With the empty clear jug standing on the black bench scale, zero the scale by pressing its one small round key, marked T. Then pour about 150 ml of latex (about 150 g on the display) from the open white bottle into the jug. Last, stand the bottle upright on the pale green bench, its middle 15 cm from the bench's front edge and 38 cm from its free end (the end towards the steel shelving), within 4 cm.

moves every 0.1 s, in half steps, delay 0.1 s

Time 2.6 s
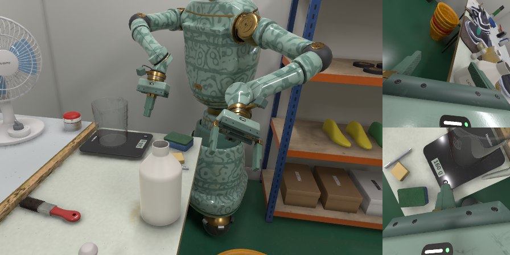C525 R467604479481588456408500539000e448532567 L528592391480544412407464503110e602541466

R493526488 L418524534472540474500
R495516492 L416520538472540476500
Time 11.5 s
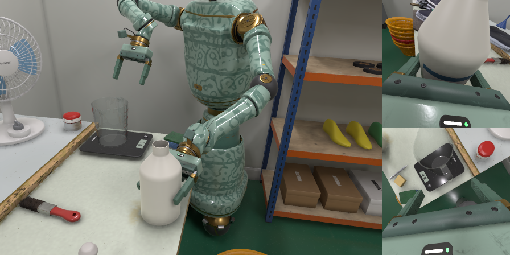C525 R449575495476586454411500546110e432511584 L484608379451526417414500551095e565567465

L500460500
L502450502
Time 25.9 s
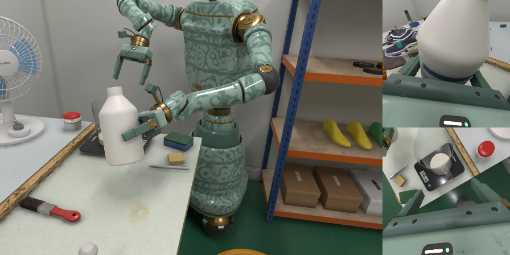C525 R449575495476586454411500546110e432511584 L455587408427518434442534573095e564559462

L527536460527484516500
L527538460525486516500
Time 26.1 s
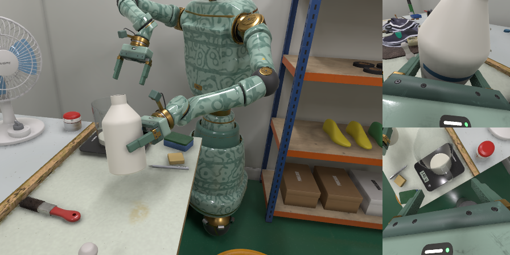C525 R449575495476586454411500546110e432511584 L458591403430520432436522573095e563561463

L524546464523488514500
L520552473519490511500
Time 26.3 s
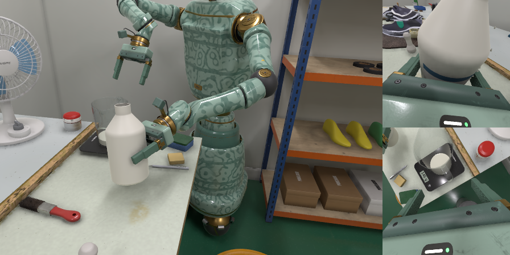C525 R449575495476586454411500546110e432511584 L461595399432523430431511571095e563563464

L511548485511494507500
L506536496504496504500
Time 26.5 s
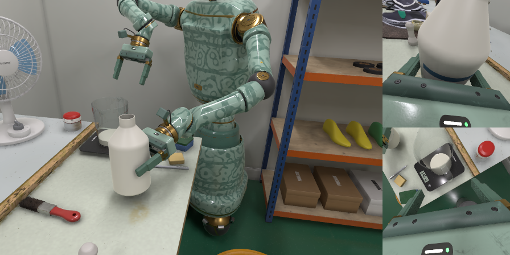C525 R449575495476586454411500546110e432511584 L462601395433525430428503569095e561565465

L502524502
L502514502
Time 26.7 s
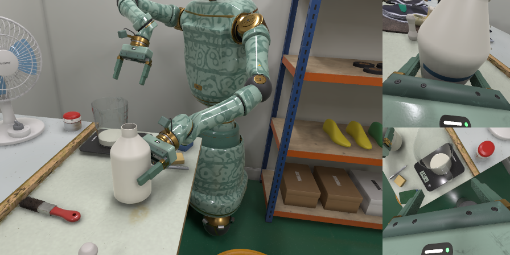C525 R449575495476586454411500546110e432511584 L463605395434525429427500568095e560568467

L500508502
L500504502
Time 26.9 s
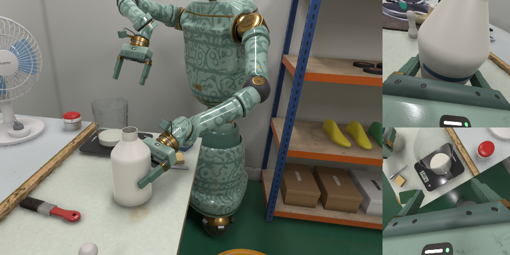C525 R449575495476586454411500546110e432511584 L463607395434526429427500568095e559569467

hold
hold
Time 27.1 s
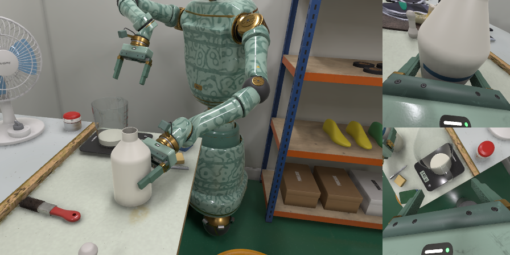C525 R449575495476586454411500546110e432511584 L463607395434525429427500568095e559569467

L502506502
hold
